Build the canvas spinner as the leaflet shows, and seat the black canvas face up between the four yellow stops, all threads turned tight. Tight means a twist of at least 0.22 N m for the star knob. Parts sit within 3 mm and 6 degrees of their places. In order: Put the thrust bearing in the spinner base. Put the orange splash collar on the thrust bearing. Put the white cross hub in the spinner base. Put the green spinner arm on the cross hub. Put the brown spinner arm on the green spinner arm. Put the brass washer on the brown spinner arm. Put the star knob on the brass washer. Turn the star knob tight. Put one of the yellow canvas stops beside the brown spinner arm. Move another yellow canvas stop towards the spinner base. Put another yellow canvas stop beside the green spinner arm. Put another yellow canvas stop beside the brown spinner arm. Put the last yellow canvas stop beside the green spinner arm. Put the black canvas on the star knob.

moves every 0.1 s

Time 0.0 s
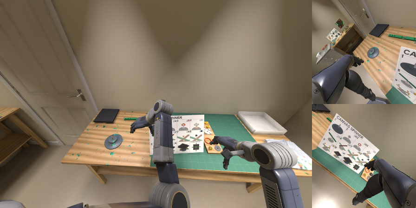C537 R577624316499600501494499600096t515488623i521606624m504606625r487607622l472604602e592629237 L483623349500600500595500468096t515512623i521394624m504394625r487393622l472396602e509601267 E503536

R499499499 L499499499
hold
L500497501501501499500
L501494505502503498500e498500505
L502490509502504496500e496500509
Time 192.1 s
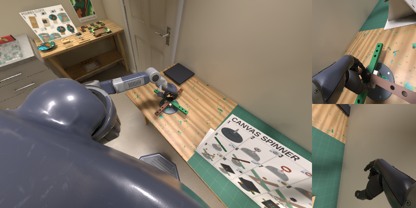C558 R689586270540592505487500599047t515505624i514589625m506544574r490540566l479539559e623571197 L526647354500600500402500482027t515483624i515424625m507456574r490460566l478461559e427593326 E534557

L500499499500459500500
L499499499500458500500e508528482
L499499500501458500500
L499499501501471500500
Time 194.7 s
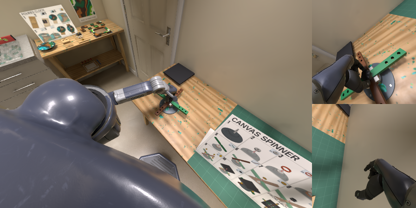C558 R689586270540592505487500599047t515505624i514589625m506544574r490540566l479539559e623571197 L526647354500600500424500435017t515475624i514431625m507456569r490460561l479460555e430605318 E534557

L499500498500527500500m500500497l500500498e488475515
L499500498500536500500
L499500499500539500500i505528490m500500497r500499497l500499498
L499500499500540500500t502474492m500500497l500499498
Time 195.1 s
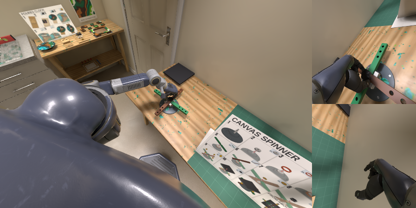C558 R689586269540592505487500599047t515505624i514589625m506544574r490540566l479539559e623571197 L526647354500600501402500483016t515475624i515431625m507456565r490459558l478459553e426593325 E534557

L499500498500541500500l500499498
L499500498500543500500m500499498r500499499
L498500498499549500500
L498500498499550500500
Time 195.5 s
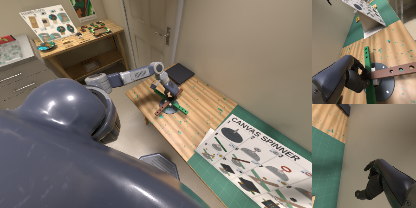C558 R689586269540592505487500599047t515505624i514589625m506544574r490540566l479539559e623571197 L526646354500600500413500550017t514475624i515431625m507455563r490458557l478459552e435590332 E534557

L499500498500532500500t504475492r499499499l500499499
L498500498500511500500
L497499498500502500500
hold
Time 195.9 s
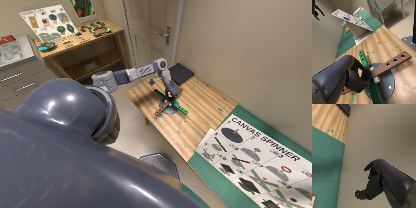C558 R689586269540592505487500599047t515505624i514589625m506544574r490540566l479539559e622571197 L526646354501600500424500565017t515475624i515431625m507455563r490457556l478458551e441588335 E534557

L498500498
hold
hold
L498500498500519500500e519492509
L498500498500539500500
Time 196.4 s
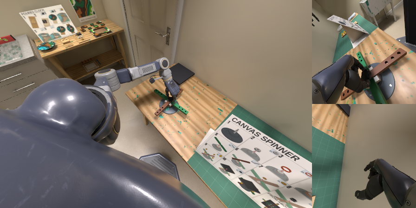C558 R689586269540592505487500599047t515505624i514589625m506544574r490540566l479539559e623571197 L526647354501600500439501579017t516475624i514431625m507455563r490457556l478458551e445587337 E534557

L498501497500546501500
L497500497501546501500t500474491r500499500e547485512
L498500498501546500500
L498500498500544500500t496473491
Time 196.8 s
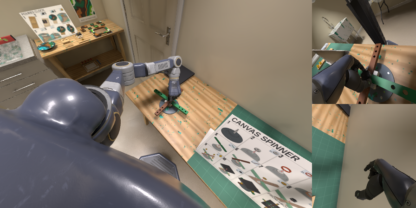C558 R689586269540592505487500599047t515505624i514589625m506544574r490540566l479539559e622571197 L526647353501600500503500600017t521475624i515432625m507455563r490457556l478458551e464581342 E534557

L498500499500527501500
L498500499500510501500t492473491
hold
hold
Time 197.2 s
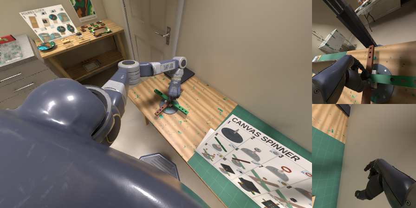C558 R689586269540592505487500599047t515505624i514589625m506544574r490540566l479539559e623571197 L525647353500600499520501598015t520475624i515433625m507455563r490457556l478458551e471580342 E534557

hold
Lt492474491
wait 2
R501507496502505502500t500508500i500492500 Lt495487496i502514496
R503515492504510505500t500511500i500488500 Lt501500500i500501500
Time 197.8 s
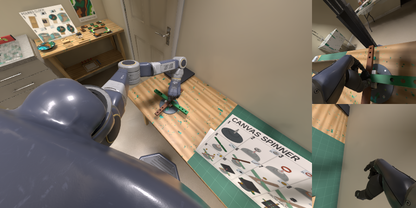C558 R690587269539592505491499600044t515506624i514587625m506544574r490540566l479539559e622572197 L525647353500600499520501598016t520475624i515433625m507455563r490457556l478458551e471580342 E534557

R504520489505512507500t500511500i500488500 Lt500502500i500499500
R504521488505514507500t500509500i500495500 L501498498t499502500i500497500
R504522488505515507500t500502500i500496500 L500491499501499499500t498503500i500496500e497494502
R503522488505514507500t500502500 L499483501501497499500t497506500i500492500m500501503r500501502l500501501e496490504
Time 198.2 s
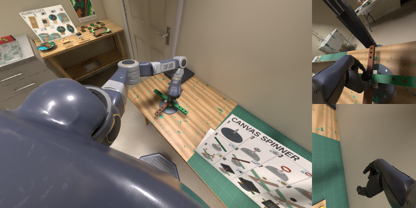C558 R691597264529595505512491599027t515518625i515577625m506543574r490540566l479539559e619580193 L525645353500600499519500598022t521479624i515430625m507455563r490457556l478458551e470579343 E534557

R502522488506515507500t501500500i501497500 L497480505502491498500t495507500i500493500m500501506r500502505l501503503e489491504
R503523488506515507500t501507499i501491499m500500499r500500499l500500499 L495481507503485498500t496505500i500495500m499500507r500501504l501502506
R503523488505514507500t500502500i500497500m500500501r500500501l500501500 L494483509503483497500t497502500m499500506r500503504l501501504
R503522488505515507500i500501500l500500501 L494484509503483497500m500500505r500502504l500500502
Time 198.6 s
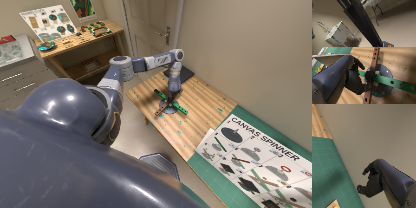C558 R693608259520598508535486593020t515521624i515570625m506543574r490540565l479539559e615587191 L524637356503600504501496600031t516485624i515423625m506456570r490459561l478460556e462576344 E534557

R503522489505515507500m500500501r500500501l500500501e493512496 L495484509503483497500t499499500m500500504l500500502
R503522488505515507500e493511495 L495485509503483497500
R504523487506515507500e492512497 L495485509503483497500r500500502
R504523488506514507500 L495485509503483498500l500500502
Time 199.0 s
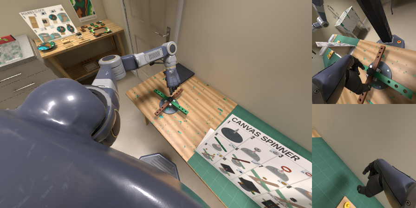C558 R695618254511599513557484580024t515520625i515574625m506543575r490540566l479539560e612593188 L523630361505599509474492596030t516484624i515423625m506456574r490461564l478460557e452575343 E534557

R503523488505514507500 L495485509504483498500
R503523488505515508500 L495485509504483497500r500499501e480495497
R503522487505515507500 L495485508503483497500l501501501e480494496
R503522487505515507500 L495485508503483497500
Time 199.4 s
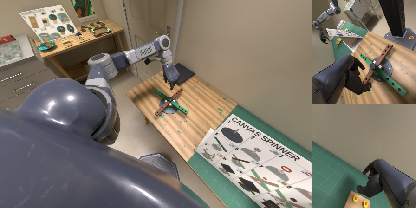C558 R696629249503598519575485564024t515520625i515574625m506543575r490540566l479539560e608598188 L521623365505599516450489586030t515484624i515423625m506456574r490460566l478461559e443572342 E534557

R503523488506515507500 L495485509503483497500
R504523487506515507500 L495485509503483497500
R504523487505514507500 L495485508503483497500
R503523487505514507500 L495485508504483498500
